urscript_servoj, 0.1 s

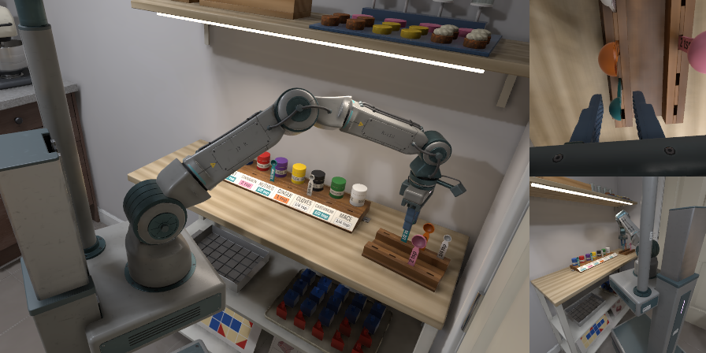R joints 2 56 -38 60 32 72 36, 681 -225 937, 0 -1 -100, -95 -32 0, 31. Torso joints 495. Base. Camera -134 -684 1544, 50 71 -50, 84 -55 6
servoj([0.0392, 0.9782, -0.6580, 1.0548, 0.5517, 1.2644, 0.6222])
rq_move(182)
set_torso([0.495])
set_base([0.000, 0.000, 0.0000])

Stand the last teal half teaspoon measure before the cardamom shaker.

servoj([0.0405, 0.9781, -0.6577, 1.0542, 0.5515, 1.2650, 0.6215])
rq_move(254)
